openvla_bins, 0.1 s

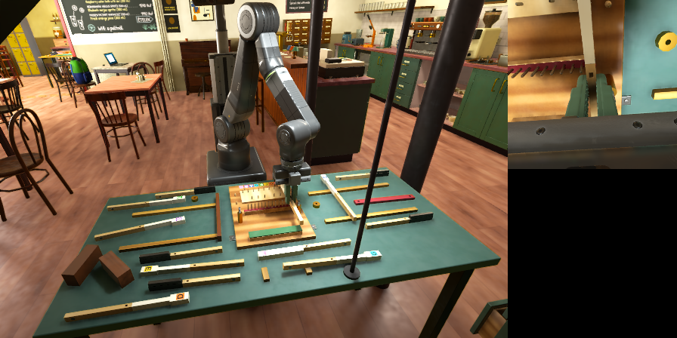R 120 99 860, 4 89 45, 99 -10 12, 9. Base. Camera 1323, -3 -87 -49

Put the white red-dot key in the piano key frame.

128 131 130 130 128 129 0 128 128 128
